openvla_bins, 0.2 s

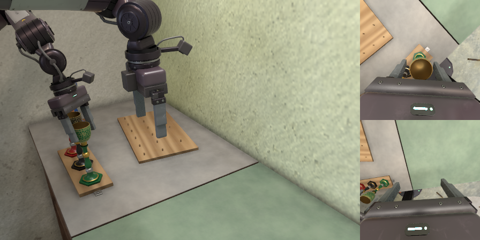R -63 1 716, 6 91 41, 43 35 -83, 110. L -275 34 959, 29 91 30, -37 40 -84, 71. Base. Camera 1406, -6 -91 -42

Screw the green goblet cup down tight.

128 128 128 128 128 128 255 127 128 128 128 44 120 165 128 128 128
